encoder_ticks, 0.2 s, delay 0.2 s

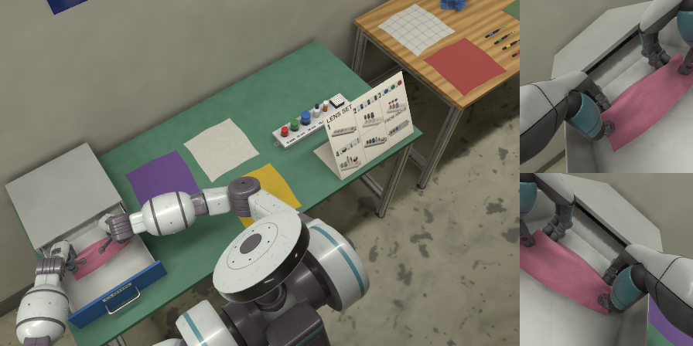R joints 87 1 -80 78 28 -78 67, 755 271 48, 0 -1 -100, 99 16 0, 27, tips 21 35 153, 30 82 154, 6 82 154. L joints 78 68 -69 94 63 -43 23, 756 456 48, 0 0 -100, -99 16 0, 27, tips 21 -34 153, 30 -82 154, 6 -81 154. Torso joints 474. Base. Camera -260 201 1742, 46 -27 -85, -57 -82 -5
3032,2056,1139,2932,2361,1162,2813,27,21,35,153,30,82,154,6,82,154,2935,2825,1261,3117,2759,1558,2308,27,21,-34,153,30,-82,154,6,-81,154,474,0,0,2048

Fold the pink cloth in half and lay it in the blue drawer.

3032,2056,1139,2932,2361,1162,2813,43,21,26,153,30,90,155,6,90,154,2935,2825,1261,3117,2759,1558,2309,42,22,-27,153,30,-90,155,6,-90,155,474,0,0,2048
